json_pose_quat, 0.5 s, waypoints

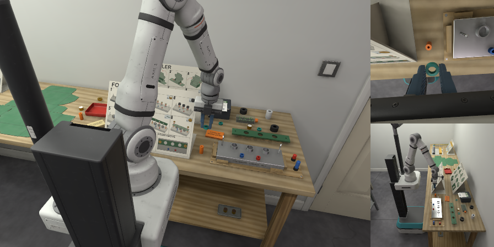R 379 -189 167, -1 1 -100, 2 -100 -1, 23. Base. Camera -433 -249 734, 81 15 -57, 20 -98 3
{"arm": {"position": [0.379, -0.189, 0.167], "rotation": [0.007, -1.000, -0.008, 0.007], "gripper": 0.023}, "base": [0.000, 0.000, 0.000]}

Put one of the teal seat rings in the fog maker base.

{"arm": {"position": [0.408, -0.305, 0.117], "rotation": [0.002, -1.000, -0.004, 0.007], "gripper": 0.000}}
